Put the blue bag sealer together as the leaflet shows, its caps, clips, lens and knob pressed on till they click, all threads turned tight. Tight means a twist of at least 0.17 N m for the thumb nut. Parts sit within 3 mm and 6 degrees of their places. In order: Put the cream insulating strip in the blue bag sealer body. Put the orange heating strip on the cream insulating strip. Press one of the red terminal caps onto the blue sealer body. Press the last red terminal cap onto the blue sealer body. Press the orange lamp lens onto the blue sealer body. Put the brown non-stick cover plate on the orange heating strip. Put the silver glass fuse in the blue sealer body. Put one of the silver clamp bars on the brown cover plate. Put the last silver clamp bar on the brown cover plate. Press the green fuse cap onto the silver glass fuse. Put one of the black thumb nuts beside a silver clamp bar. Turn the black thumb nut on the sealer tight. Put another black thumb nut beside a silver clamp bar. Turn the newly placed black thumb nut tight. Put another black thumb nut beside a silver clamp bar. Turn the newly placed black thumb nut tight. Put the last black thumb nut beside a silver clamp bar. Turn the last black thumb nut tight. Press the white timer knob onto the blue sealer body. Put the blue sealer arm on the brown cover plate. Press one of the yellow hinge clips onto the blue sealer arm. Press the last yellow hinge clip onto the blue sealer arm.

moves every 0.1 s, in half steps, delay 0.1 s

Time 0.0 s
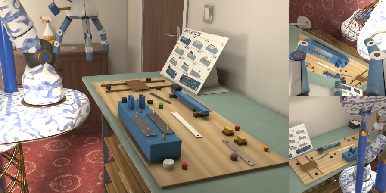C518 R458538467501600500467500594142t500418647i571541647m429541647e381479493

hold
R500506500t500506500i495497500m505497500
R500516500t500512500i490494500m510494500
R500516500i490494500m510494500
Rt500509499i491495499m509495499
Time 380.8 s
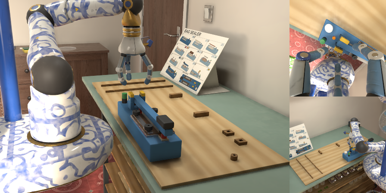C518 R490566511501600499531499405067t500462647i544524647m468519647e410519525

R500426500e499438464
R500442500e503458475
R500462500i497499500e501470480
R500480500e500480486
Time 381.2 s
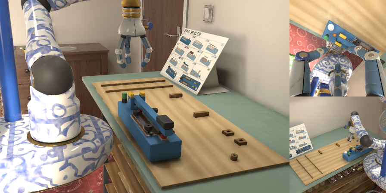C518 R490554511501600499531499405061t500462647i534519647m467519647e410508519

Re501490494
hold
hold
hold
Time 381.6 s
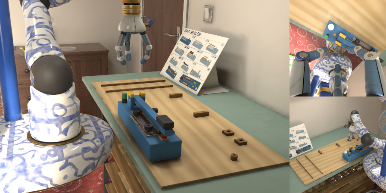C518 R490553511501600499531499405060t500462647i533519647m467519647e410507518

hold
hold
hold
hold
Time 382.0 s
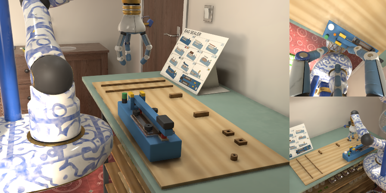C518 R490553511501600499531499405060t500462647i533519647m467519647e410507518

hold
hold
hold
hold
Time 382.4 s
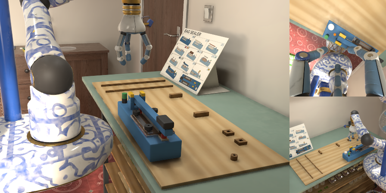C518 R490553511501600499531499405060t500462647i533519647m467519647e410507518

done
